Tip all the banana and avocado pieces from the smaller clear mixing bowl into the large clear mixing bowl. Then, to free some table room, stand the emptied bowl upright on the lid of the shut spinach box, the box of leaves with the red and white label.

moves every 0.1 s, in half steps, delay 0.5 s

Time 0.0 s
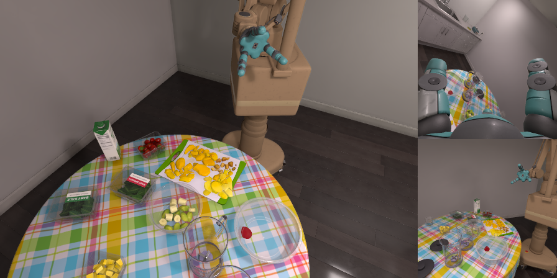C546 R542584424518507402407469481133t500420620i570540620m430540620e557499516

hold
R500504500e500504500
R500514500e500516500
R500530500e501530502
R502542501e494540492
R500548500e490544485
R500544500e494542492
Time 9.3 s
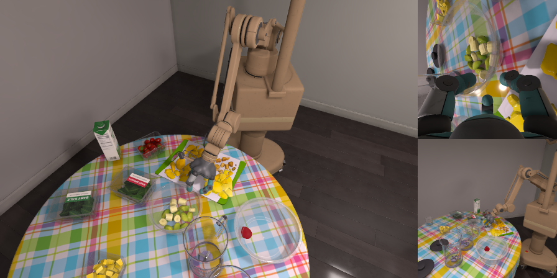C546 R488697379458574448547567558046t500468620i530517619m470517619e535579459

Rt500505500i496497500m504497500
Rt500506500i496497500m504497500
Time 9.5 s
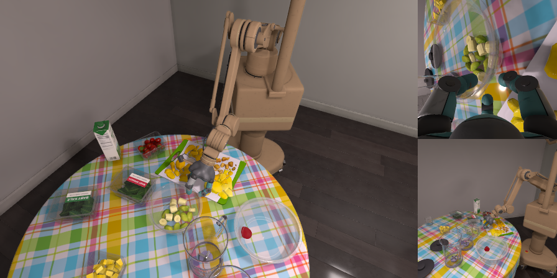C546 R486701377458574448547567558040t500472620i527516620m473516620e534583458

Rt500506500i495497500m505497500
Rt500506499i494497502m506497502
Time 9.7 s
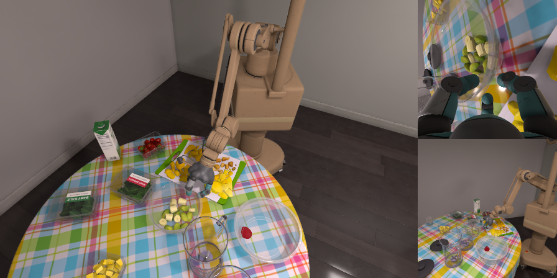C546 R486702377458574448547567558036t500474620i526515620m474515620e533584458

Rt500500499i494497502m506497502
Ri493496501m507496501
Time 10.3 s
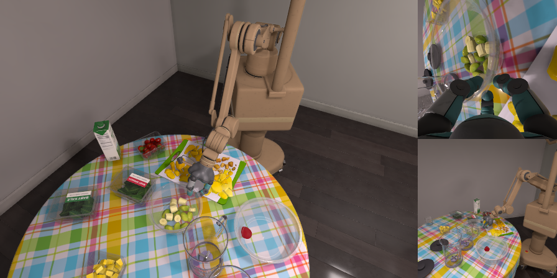C546 R486702377458574448547567558020t500482620i519511621m481511621e533584458

Rm498501501
Rt500503499i498499499m502499499
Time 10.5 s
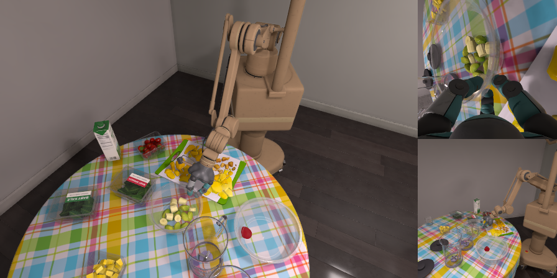C546 R486702377458574448547567558017t500481619i516509623m484509623e533584458

Rt500510494i489493492m512493492
Rt500515489i480489482m521488481
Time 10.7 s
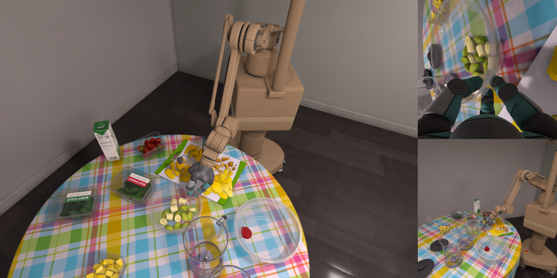C546 R486702377458574448547567558012t500481619i513508622m487508622e533584458

Rt500516488i478487479m521488480
Rt500516487i482489483m518490483
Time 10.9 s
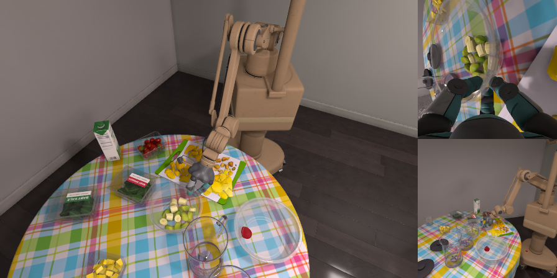C546 R486702377458574448547567558011t500481619i512507621m487507621e533584458

R500490500t500515488i482490483m518490482
R502478501t500514489
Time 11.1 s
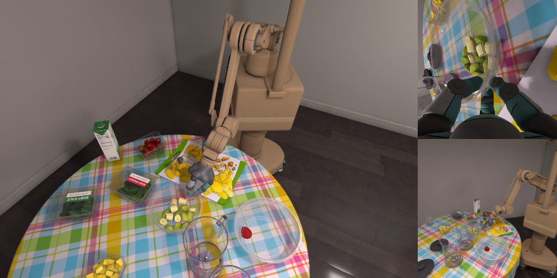C546 R486702377458574448547567558011t500481619i512507621m487508622e533584458

R501466502
R501454502
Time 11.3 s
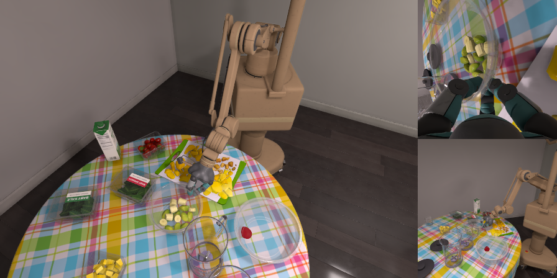C546 R486702377458575448547567558004t500482619i509505619m491505619e533584458

R499448502
R500448500
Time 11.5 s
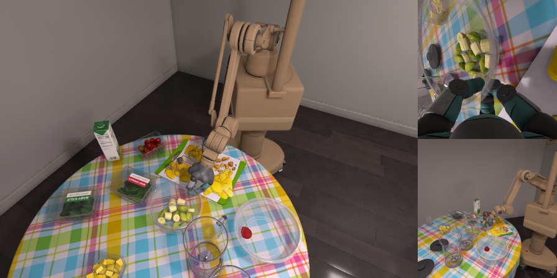C546 R486702377458575449547566558001t500484618i507504618m492505619e533585458

R500456500
R502468501
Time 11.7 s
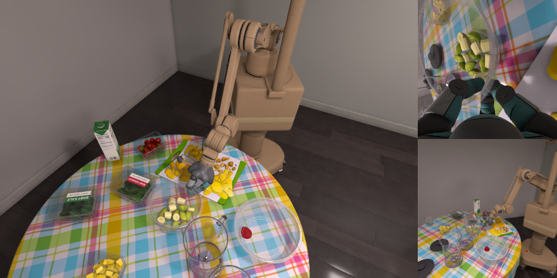C546 R486699376458575449547566558001t500484618i507504618m492505619e534583458

R502480501
R500492500
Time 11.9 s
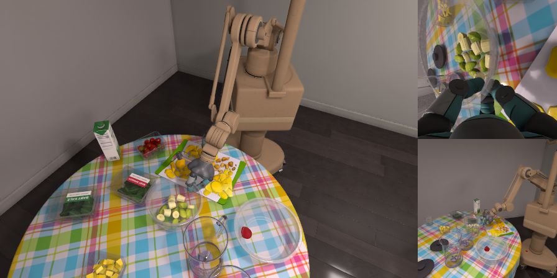C546 R486694377458575449547566558001t500484618i507504618m492505619e534579460

hold
hold
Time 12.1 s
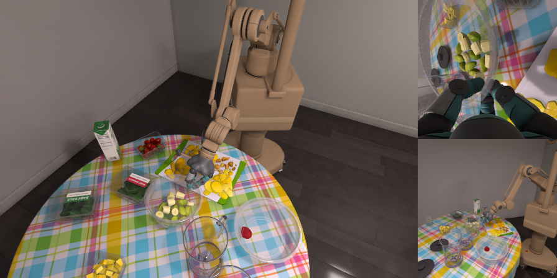C546 R486689377458575449547566558001t500484618i507504618m492505619e535574461

R505490504498500501500
R512482508496498501500
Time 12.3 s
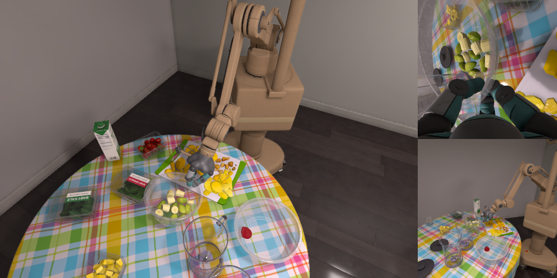C546 R486686377458575449547566558001t500484618i507504618m492505619e536571463

R518476509496496499500
R522472510
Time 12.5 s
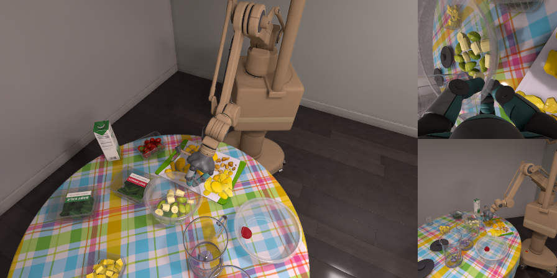C546 R486686376458575449547566558001t500484618i507504618m492505619e536571463

R528468510499496498500
R534464512497494495500
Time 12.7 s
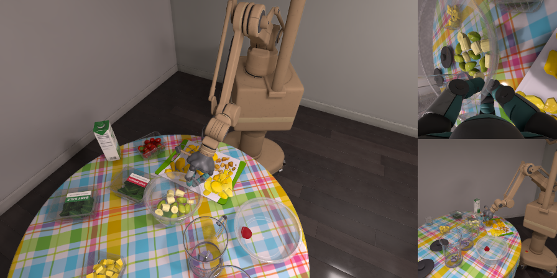C546 R486686377458575449547566558001t500484618i507504618m492505619e536571463

R538460513495494495500
R542458512495494495500
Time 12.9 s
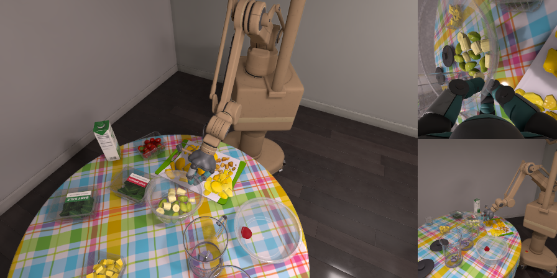C546 R488684377459575447547567558001t500484618i507504618m492505619e537569464

R549458510496492493500
R556458509494492490500
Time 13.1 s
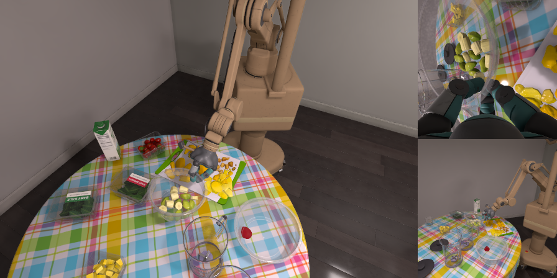C546 R490681378460575447547566558001t500484618i507504618m492505619e538566465

R560458507494492490500
R563460503495492488500
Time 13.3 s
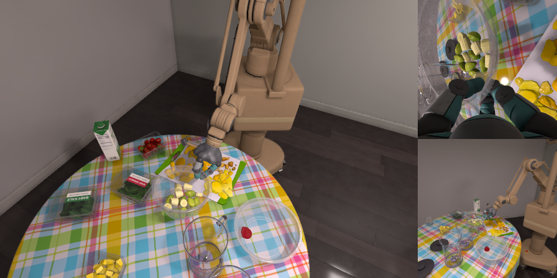C546 R494677380464575445547565559001t500484618i507504618m492505619e539562467

R569462498496490486500
R574466496494490484500
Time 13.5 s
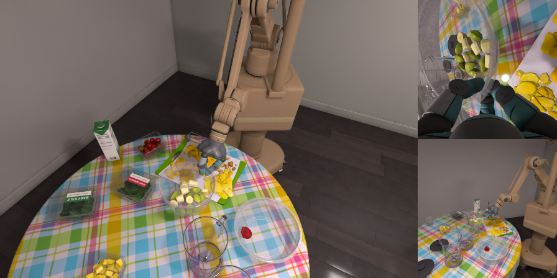C546 R499672381467576444548565559001t500484618i507504618m492505619e542558470

R579470491495490482500
R580474487495488482500
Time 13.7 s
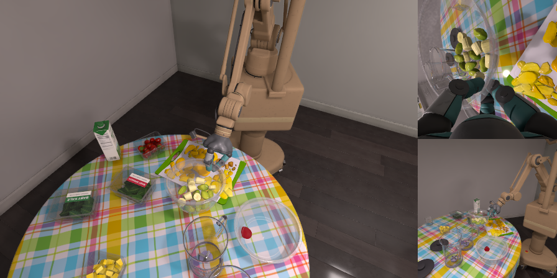C546 R506668382472576442549564560001t500484618i507504618m492505619e544553473

R583478484494488478500
R584484480494488476500
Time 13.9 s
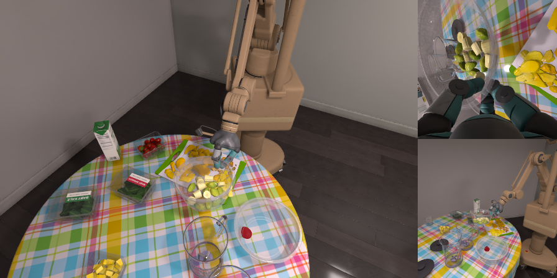C546 R511665382476577440549563560001t500484618i507504618m492505619e547550476

R586492474497488474500
R587498470497488472500
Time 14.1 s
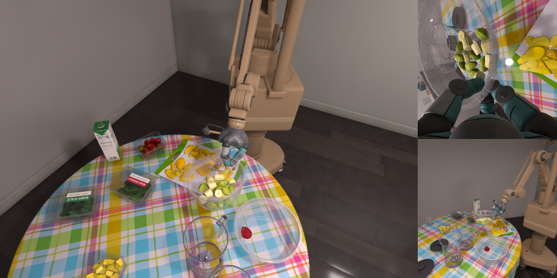C546 R522660381485577438552560562001t500484618i507504618m492505619e550546478

R588504468498490470500
R586506466498490468500
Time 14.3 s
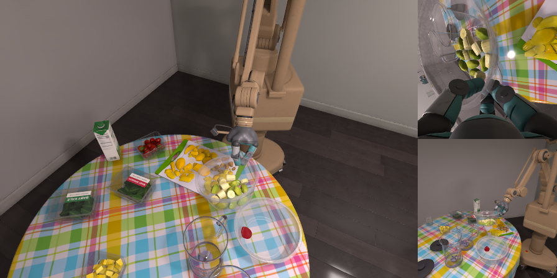C546 R531658379493577437553556563001t500484618i507504618m492505619e553544480

R583508463499490466500t500516489i481489481m520489481
R579510462499490466500
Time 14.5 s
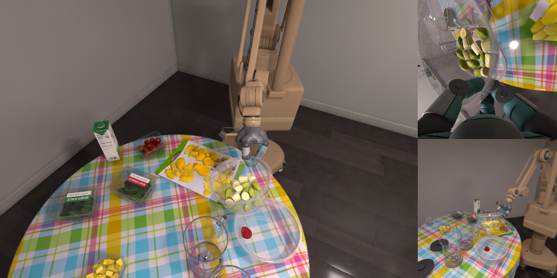C546 R540656377503577436556552565001t500484618i507504618m492505619e555544480

R573514462500492465500
R567514463500494465500m520488480
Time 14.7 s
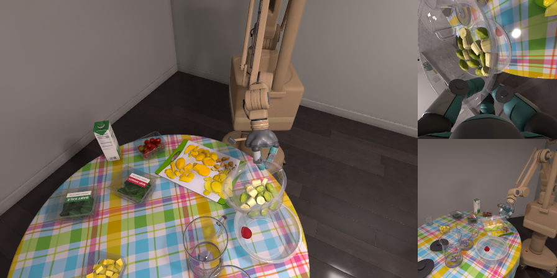C546 R550656373514576436558546567001t500484618i507504618m492505619e557545478

R558514464500498465500t500516488i481489480
R551512466498500464500
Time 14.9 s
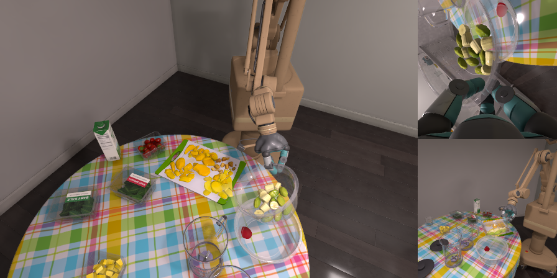C546 R560657369526573437561538569001t500484617i507504618m492505619e558547475

R538510469498500464500
R526508472498502464500
